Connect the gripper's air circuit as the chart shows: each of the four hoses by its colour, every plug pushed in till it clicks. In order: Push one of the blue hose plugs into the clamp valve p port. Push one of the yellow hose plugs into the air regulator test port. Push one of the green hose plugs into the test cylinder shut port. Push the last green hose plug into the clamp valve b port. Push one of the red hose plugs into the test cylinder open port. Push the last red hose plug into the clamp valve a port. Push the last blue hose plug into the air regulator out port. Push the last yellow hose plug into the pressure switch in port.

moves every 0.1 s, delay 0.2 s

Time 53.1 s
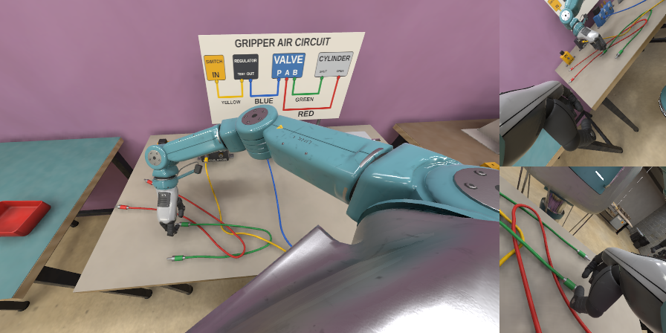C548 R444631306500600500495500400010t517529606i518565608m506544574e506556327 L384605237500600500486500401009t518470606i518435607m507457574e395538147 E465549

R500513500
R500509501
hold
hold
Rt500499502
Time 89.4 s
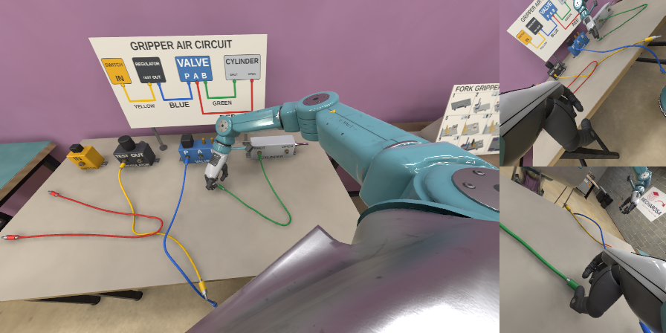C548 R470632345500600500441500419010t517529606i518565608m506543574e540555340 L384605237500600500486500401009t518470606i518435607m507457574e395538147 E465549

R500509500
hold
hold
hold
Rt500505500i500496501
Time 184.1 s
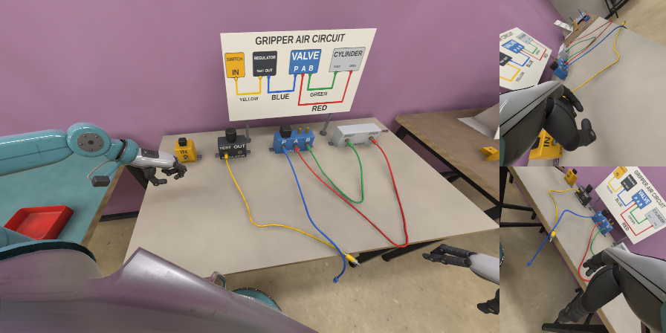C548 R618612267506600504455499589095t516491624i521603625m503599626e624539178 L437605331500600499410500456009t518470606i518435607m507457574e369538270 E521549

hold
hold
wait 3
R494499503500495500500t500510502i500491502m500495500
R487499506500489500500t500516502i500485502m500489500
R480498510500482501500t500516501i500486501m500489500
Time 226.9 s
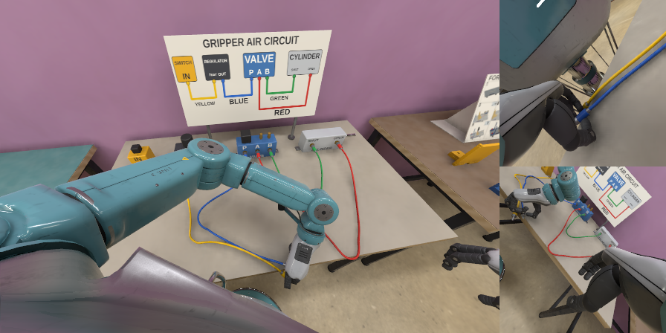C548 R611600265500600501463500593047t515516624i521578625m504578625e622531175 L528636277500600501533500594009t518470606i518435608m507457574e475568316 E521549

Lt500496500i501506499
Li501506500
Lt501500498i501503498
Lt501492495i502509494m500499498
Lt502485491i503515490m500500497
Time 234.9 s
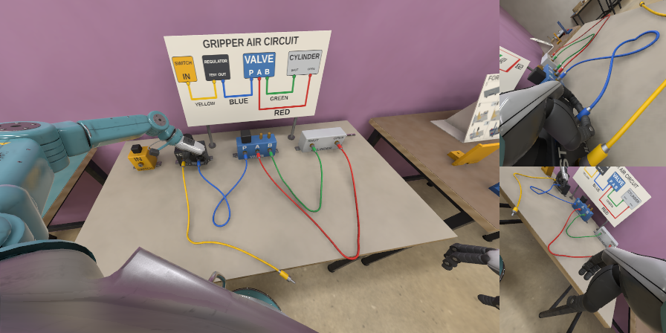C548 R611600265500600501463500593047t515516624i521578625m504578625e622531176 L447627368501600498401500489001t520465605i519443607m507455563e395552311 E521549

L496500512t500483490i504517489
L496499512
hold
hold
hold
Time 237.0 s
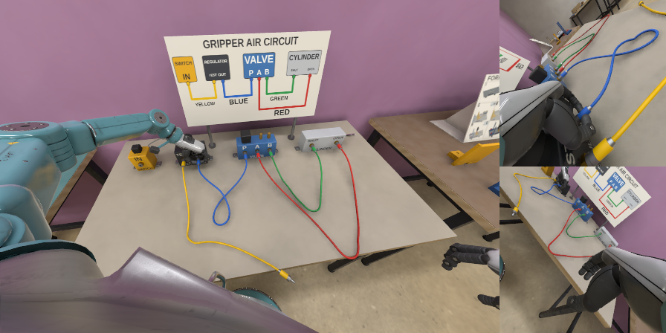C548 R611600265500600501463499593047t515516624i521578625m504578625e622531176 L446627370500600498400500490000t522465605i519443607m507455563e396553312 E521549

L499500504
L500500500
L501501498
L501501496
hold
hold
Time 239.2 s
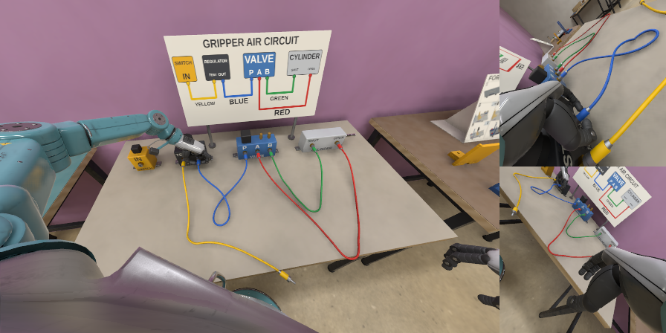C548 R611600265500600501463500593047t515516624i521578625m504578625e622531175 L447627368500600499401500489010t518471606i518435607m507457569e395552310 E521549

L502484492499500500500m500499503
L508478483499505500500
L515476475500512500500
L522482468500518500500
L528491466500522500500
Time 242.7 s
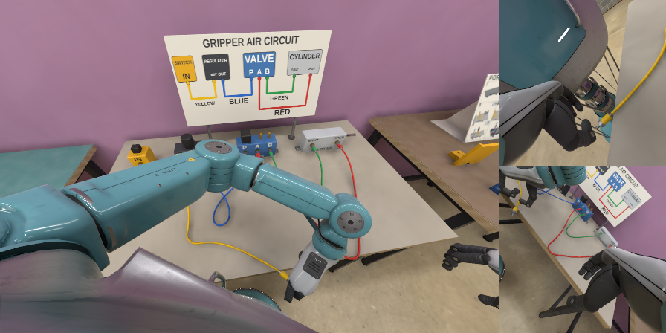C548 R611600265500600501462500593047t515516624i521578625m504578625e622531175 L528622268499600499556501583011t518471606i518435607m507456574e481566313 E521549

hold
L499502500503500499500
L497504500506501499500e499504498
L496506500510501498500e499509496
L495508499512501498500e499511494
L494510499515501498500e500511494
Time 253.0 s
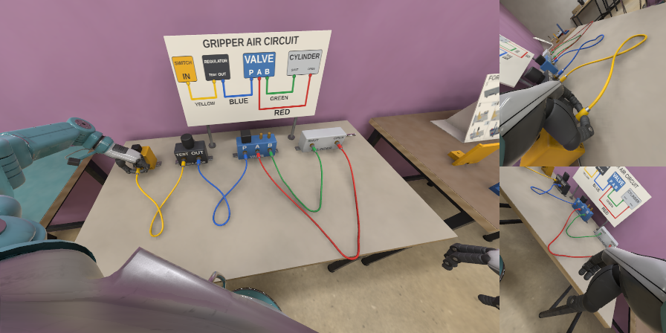C548 R611600265500600501463500593047t515516624i521578625m504578625e622531175 L390627357501600496401501488001t519464605i519442607m507455563e383551299 E521549

hold
hold
hold
L499499504
L498499508501500501500
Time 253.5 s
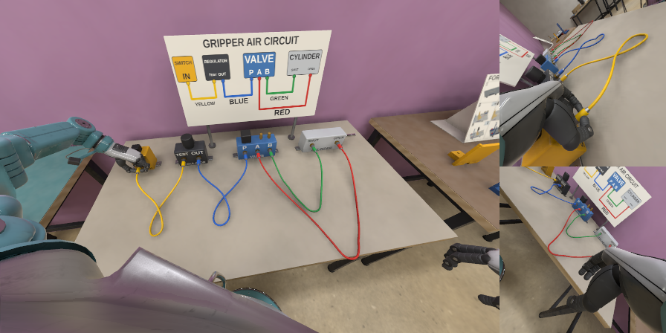C548 R611600265500600501463500593047t515516624i521578625m504578625e622531175 L390627357501600496401501488001t518464605i519442607m507455563e383551298 E521549

L497499510
L497498510
L497498511
L497499512t501484490i503517490
L497499509
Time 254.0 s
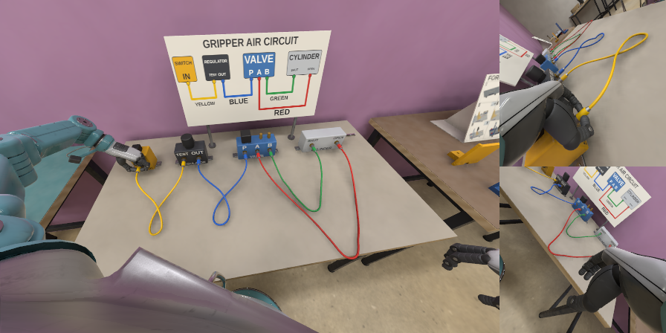C548 R611600265500600501463499593047t515516624i521578625m504578625e622531176 L389627360500600497401500489000t519464605i519442607m507455563e386553301 E521549

hold
hold
hold
L499499503
L500499499
L501499496
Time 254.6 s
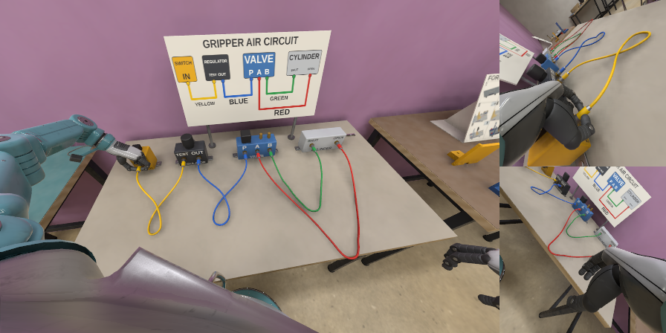C548 R611600265500600501463499593047t515516624i521578625m504578625e622531176 L389627360500600497401500489000t521464605i520442607m507455563e386553302 E521549

L502499495
L502499495
hold
hold
L500499499500500500500
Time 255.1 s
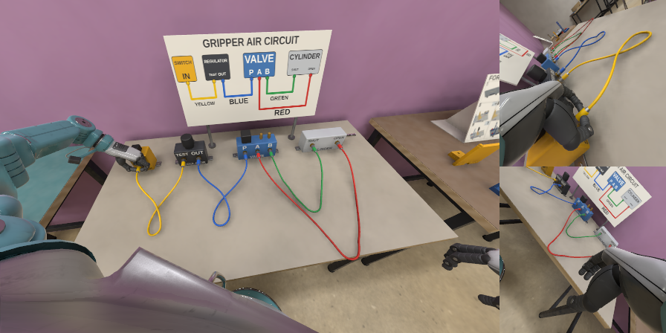C548 R611600265500600500463500593047t515516624i521578625m504578625e622531175 L390626358500600498401500487000t518464605i520442607m507455563e384551298 E521549

hold
hold
hold
L500500500
hold
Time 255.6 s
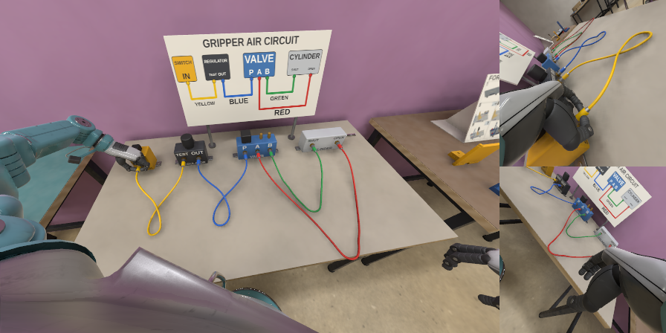C548 R611600265500600500463500593047t515516624i521578625m504578625e622531175 L390626359500600498401500487000t518464605i520442607m507455563e384551299 E521549

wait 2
L500499499t502484492
Lt501492496i501508495
Lt500501500i500501500
Li500499500
Lt500501500i500499500
Lt500502500i500499499
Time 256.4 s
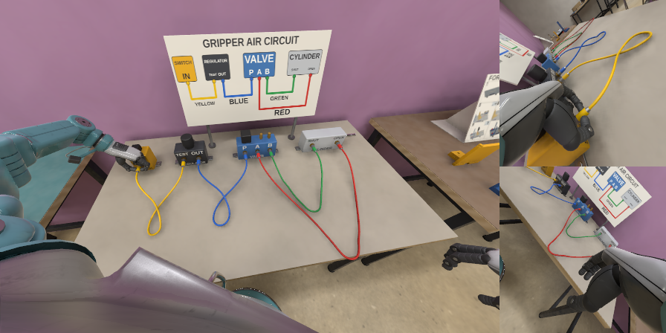C548 R611600265500600500463500593047t515516624i521578625m504578625e622531175 L390626359500600498401500487003t519466605i520441608m507455563e384551299 E521549

Lt500503500i500498499
Lt499506501i499495499m500501504
L500500500t499504501i499495500m500500506
Li498497500m500500506
Li499500500m499500506
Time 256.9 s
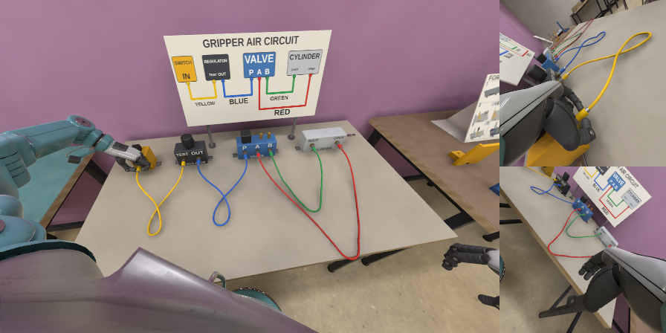C548 R611600265500600501463500593047t515516624i521578625m504578625e622531175 L390626359500600498401500487010t518471606i519435607m507456566e384551299 E521549

L501494497m499501505
L502485492500501500500m500501504
L502475482m500500502
L504469470m500500501
L506470459
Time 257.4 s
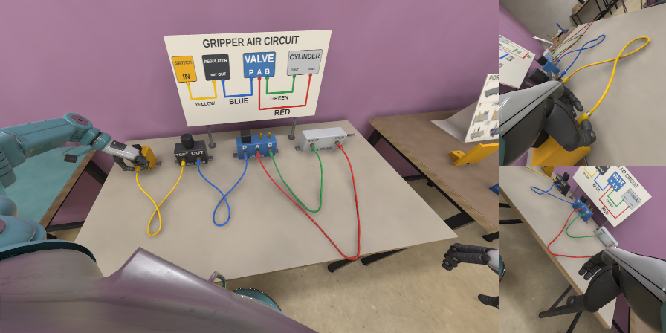C548 R611600265500600500463500593047t515516624i521578625m504578625e622531175 L390621355500600498401499488010t518471606i518435607m506457574e379546294 E521549

L508475451
L508479448
L507482448
L506486457
L505490468
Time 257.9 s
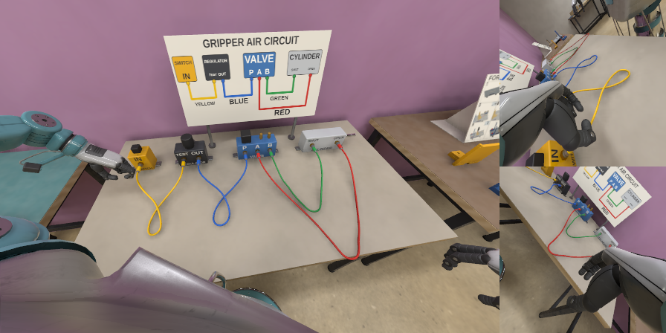C548 R611600265500600501463500593047t515516624i521578625m504578625e622531175 L394608331499600498401499488010t518471606i518435607m506457574e370525271 E521549

L503494482
L501497493
hold
hold
hold
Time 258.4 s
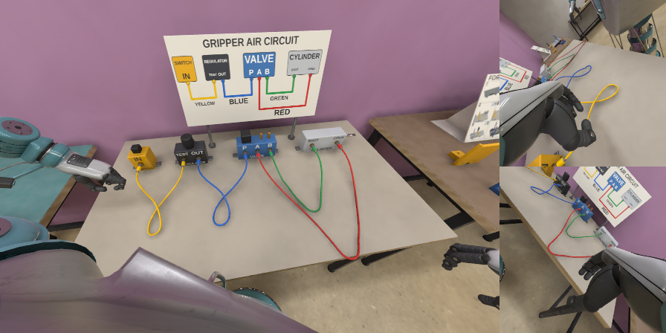C548 R611600265500600501463500593047t515516624i521578625m504578625e622531175 L395605322500600498401499488010t518471606i518435607m506457574e370519264 E521549

hold
hold
hold
hold
hold
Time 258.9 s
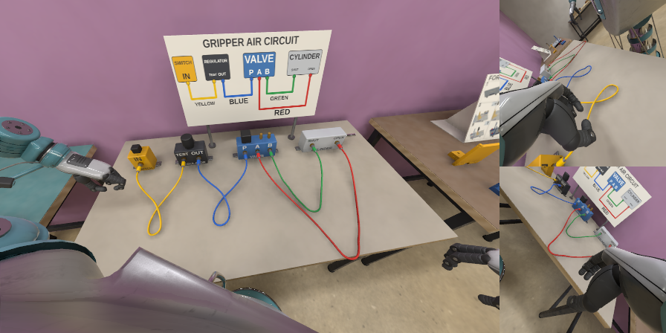C548 R611600265500600501463500593047t515516624i521578625m504578625e622531175 L395605322500600498401500488010t518471606i518435607m506457574e370519264 E521549

hold
hold
hold
hold
hold
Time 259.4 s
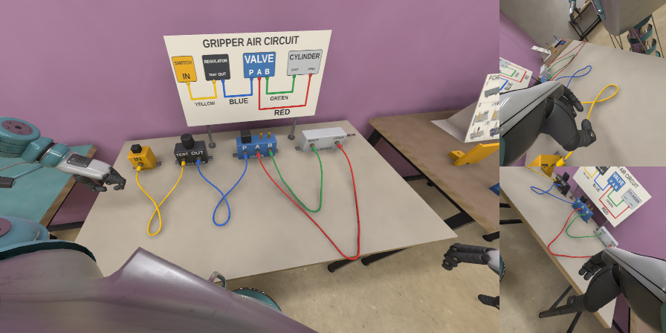C548 R611600265500600501463500593047t515516624i521578625m504578625e622531175 L395605322500600498401500488010t518471606i518435607m506457574e370519264 E521549

done
